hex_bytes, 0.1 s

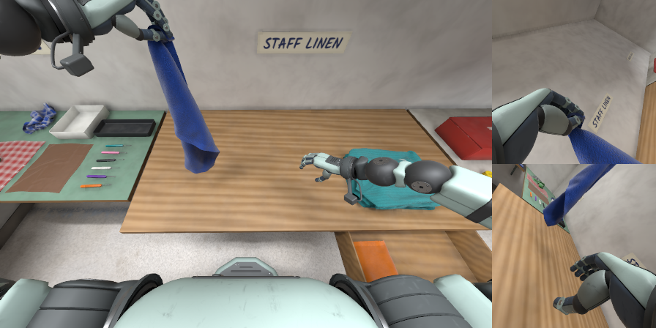R 219 486 302, -19 97 18, -70 -26 66, 52, tips 12 7 104, 18 72 105, 3 72 105, -11 73 102. L -158 123 386, 49 70 51, -50 71 -49, 0, tips 11 -40 102, 19 -47 106, 3 -50 106, -11 -41 102. Base. Head 0 55. Camera 1517, 0 82 57, 100 0 0

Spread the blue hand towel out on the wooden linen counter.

800800800800800800595800800800800800800800800800800800800800800800800800800FFF800800800800800800800800800800800800800800800800800
